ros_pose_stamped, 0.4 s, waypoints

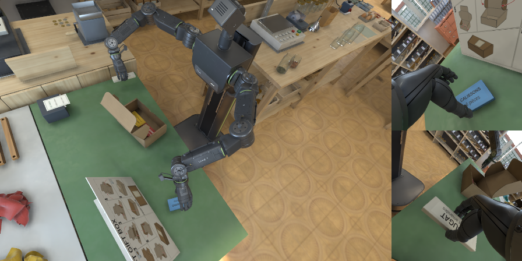R 426 -404 73, 1 0 -100, 14 99 0, 35, tips 13 14 105, 18 61 105, 3 61 105, -10 61 103, -23 57 92. L 619 410 75, 0 0 -100, -32 -95 0, 72, tips 13 4 105, 18 -82 105, 3 -82 105, -10 -82 102, -23 -82 89. Base. Camera 821 521 1036, -45 -31 -84, -75 64 16
right_pose: {position: {x: 0.4262, y: -0.4040, z: 0.0731}, orientation: {x: 0.071, y: 0.997, z: 0.002, w: 0.003}}
right_gripper: {position: 0.0349}
right_thumb: {thumb_x: 0.0130, thumb_y: 0.0136, thumb_z: 0.1045}
right_index: {index_x: 0.0178, index_y: 0.0611, index_z: 0.1055}
right_middle: {middle_x: 0.0032, middle_y: 0.0610, middle_z: 0.1052}
right_ring: {ring_x: -0.0103, ring_y: 0.0606, ring_z: 0.1025}
right_little: {little_x: -0.0232, little_y: 0.0573, little_z: 0.0916}
left_pose: {position: {x: 0.6186, y: 0.4096, z: 0.0749}, orientation: {x: 0.986, y: -0.164, z: 0.000, w: 0.001}}
left_gripper: {position: 0.0724}
left_thumb: {thumb_x: 0.0128, thumb_y: 0.0035, thumb_z: 0.1047}
left_index: {index_x: 0.0180, index_y: -0.0815, index_z: 0.1049}
left_middle: {middle_x: 0.0034, middle_y: -0.0816, middle_z: 0.1053}
left_ring: {ring_x: -0.0105, ring_y: -0.0818, ring_z: 0.1019}
left_little: {little_x: -0.0233, little_y: -0.0817, little_z: 0.0891}
base: {forward: 0.0000, left: 0.0000, turn_left: 0.000}

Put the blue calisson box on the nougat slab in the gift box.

right_pose: {position: {x: 0.4261, y: -0.4040, z: 0.0732}, orientation: {x: 0.071, y: 0.997, z: 0.002, w: 0.003}}
right_gripper: {position: 0.0202}
right_thumb: {thumb_x: 0.0132, thumb_y: 0.0261, thumb_z: 0.1026}
right_index: {index_x: 0.0176, index_y: 0.0550, index_z: 0.1044}
right_middle: {middle_x: 0.0034, middle_y: 0.0573, middle_z: 0.1042}
right_ring: {ring_x: -0.0109, ring_y: 0.0581, ring_z: 0.1016}
right_little: {little_x: -0.0230, little_y: 0.0575, little_z: 0.0916}
left_pose: {position: {x: 0.6174, y: 0.4077, z: 0.0152}, orientation: {x: 0.978, y: -0.206, z: -0.001, w: 0.000}}
left_gripper: {position: 0.0728}
left_thumb: {thumb_x: 0.0129, thumb_y: 0.0036, thumb_z: 0.1043}
left_index: {index_x: 0.0180, index_y: -0.0819, index_z: 0.1049}
left_middle: {middle_x: 0.0034, middle_y: -0.0817, middle_z: 0.1053}
left_ring: {ring_x: -0.0104, ring_y: -0.0828, ring_z: 0.1017}
left_little: {little_x: -0.0233, little_y: -0.0819, little_z: 0.0889}
base: {forward: -0.0001, left: 0.0000, turn_left: 0.000}
